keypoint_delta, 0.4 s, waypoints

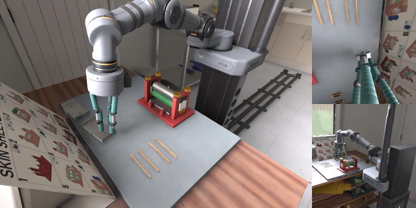R -148 402 409, -8 99 -11, -13 -12 -98, 26. Base. Camera 467, 2 60 80, 100 -3 0

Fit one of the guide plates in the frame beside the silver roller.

R499524499500501499500501499
